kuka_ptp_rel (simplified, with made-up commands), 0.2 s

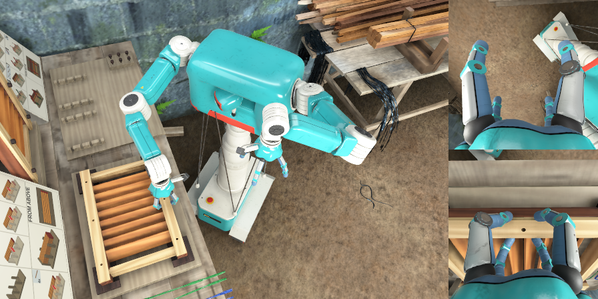R joints 81 22 -61 63 77 -95 53, 549 -66 75, -1 1 -100, 100 4 -1, 49, tips 0 -32 122, 32 0 123, 0 31 122, -31 0 122. L joints 101 64 -56 99 -66 113 -25, 415 236 343, 0 0 -100, 0 -100 0, 126, tips 0 73 123, 73 0 123, 0 -73 123, -73 0 123. Torso joints 386. Base. Camera 1036 343 1253, -55 -21 -81, -44 90 6

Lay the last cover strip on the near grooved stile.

R: GRIP(47.4)
R: SET_thumb({thumb_x 0.0, thumb_y -9.1, thumb_z 2.0})
R: SET_index({index_x 14.1, index_y 0.0, index_z 3.1})
R: SET_middle({middle_x 0.0, middle_y 14.0, middle_z 4.0})
R: SET_ring({ring_x -12.1, ring_y 0.0, ring_z 3.0})
